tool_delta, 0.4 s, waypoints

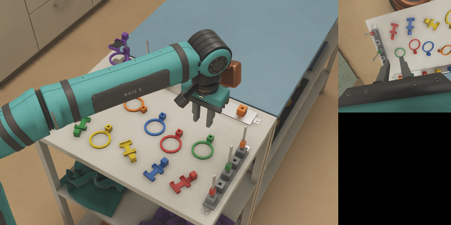R 81 872 761, 0 100 0, -85 0 52, 27. Camera 1089, -1 74 67, 100 1 0

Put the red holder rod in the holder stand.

R578420522501501500500
